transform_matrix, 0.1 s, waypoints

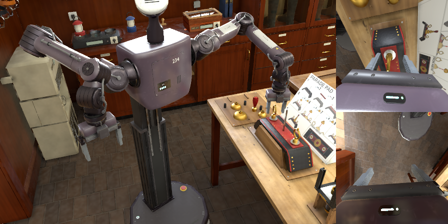R 284 -394 408, 0 0 -100, 0 100 0, 110. L 318 522 159, 0 0 -100, 62 78 0, 64. Base. Camera 1049 -622 1061, -69 45 -57, 59 81 -7
right matrix: -1.000 0.000 -0.002 0.284 0.000 1.000 0.001 -0.394 0.002 0.001 -1.000 0.408; gripper: 0.110
left matrix: -0.781 0.624 -0.002 0.318 0.624 0.781 0.003 0.522 0.004 0.002 -1.000 0.159; gripper: 0.064
base: 0.000 0.000 0.000

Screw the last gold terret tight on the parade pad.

right matrix: -1.000 0.000 -0.001 0.284 0.000 1.000 0.001 -0.393 0.001 0.001 -1.000 0.408
left matrix: -0.772 0.636 0.001 0.316 0.636 0.772 0.004 0.539 0.001 0.004 -1.000 0.157
base: 0.000 0.000 0.001
